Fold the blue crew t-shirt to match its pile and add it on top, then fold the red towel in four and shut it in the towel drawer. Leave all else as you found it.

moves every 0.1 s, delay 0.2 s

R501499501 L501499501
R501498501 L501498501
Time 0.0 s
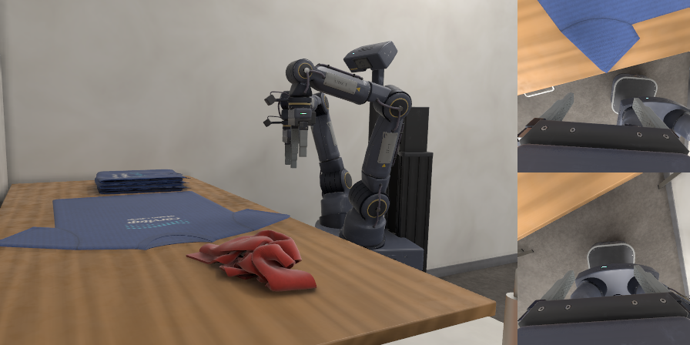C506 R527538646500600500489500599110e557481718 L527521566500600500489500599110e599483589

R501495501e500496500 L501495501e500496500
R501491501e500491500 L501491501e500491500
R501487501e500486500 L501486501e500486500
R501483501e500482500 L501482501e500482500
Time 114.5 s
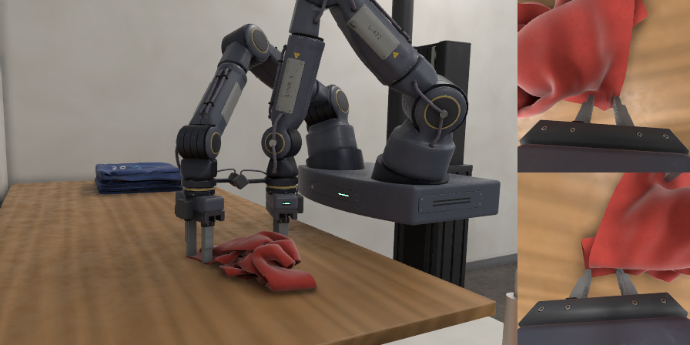C506 R469566464500600499566500425036e491454518 L511566474500600499485501599035e528432467

hold
R501503501500500500495 L501501500500500500490
R501503501500500500490 L501501500500500500490
R501503501500500500490 L501502500500500500490
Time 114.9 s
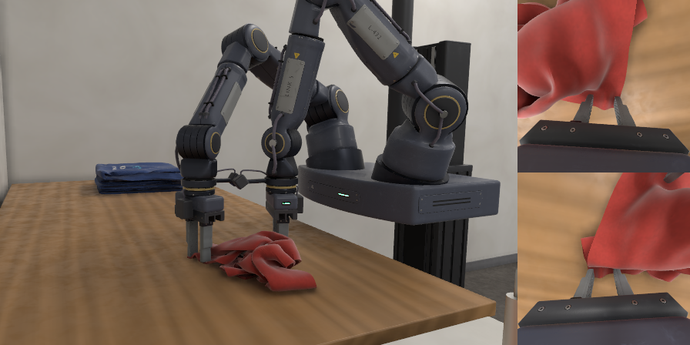C506 R469566464500600499566500425038e491454518 L511566474500600499485501599038e528432467

R501503501500500500490
R501503502500500500504 L501501500500500500504
hold
R501503501501500500492 L501501500500500500490
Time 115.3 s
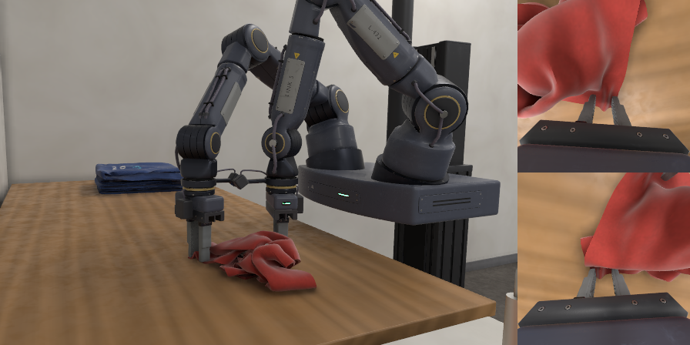C506 R469566464500600499566500425028e490454518 L511566474500600499485500599032e528432467

R501502501501500500490 L501502501500500500490
R501503501500500500490 L501502500500500500490
R501503501500500500490
L501501500500500500503
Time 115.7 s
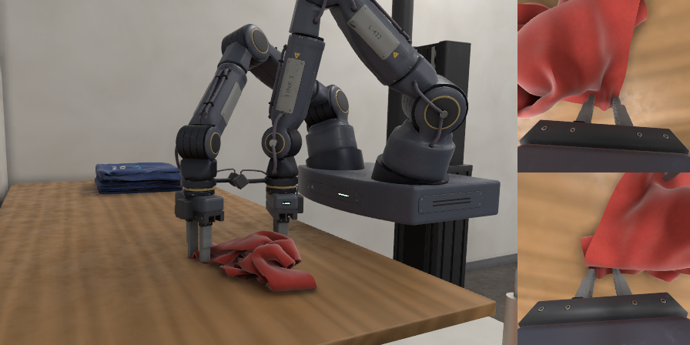C506 R469566464500600500566500425031e491454517 L511566474500600499486500599027e528432467

R501503502500500500503
R501502502500500500495 L501502500500500500495
R501503502500500500490 L501502500500500500490
R501503501500500500490 L501501500500500500490
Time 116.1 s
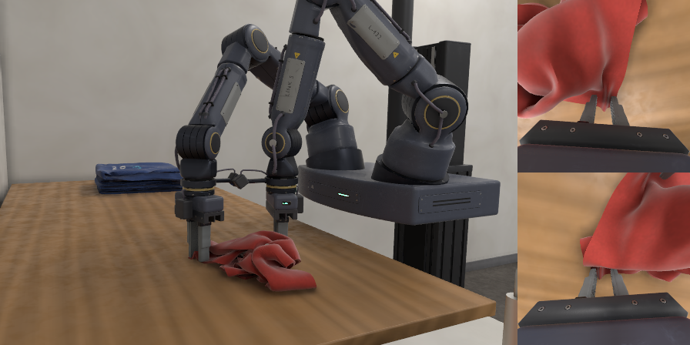C506 R469566464500600499566500425025e490454518 L511566474500600500486500599025e528432467

L501502500500500500490
R501503501500500500503 L500502500500500500503
hold
R501503501500500500491 L501501501500500500495
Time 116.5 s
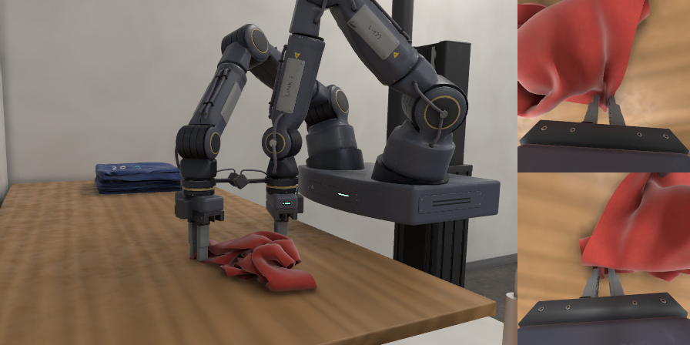C506 R469566464500600499566500425017e490454518 L511566474500600500486500599016e528432467

R501502501500500500491
R501503501500500500491 L501502500500500500491
hold
R501502501
